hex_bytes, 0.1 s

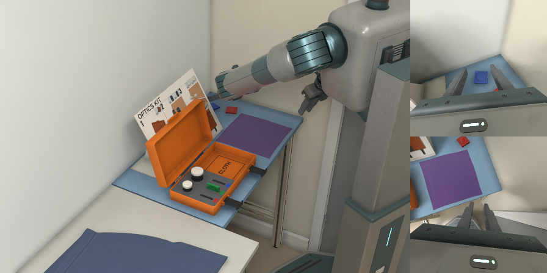R 411 1194 1873, -24 91 35, 83 0 56, 30. L 43 1268 2105, -59 58 57, 69 0 72, 70. Base. Camera 1337, 0 58 82, 100 0 0

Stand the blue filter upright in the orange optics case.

800800800800800800C3777680485D800800800748800800800
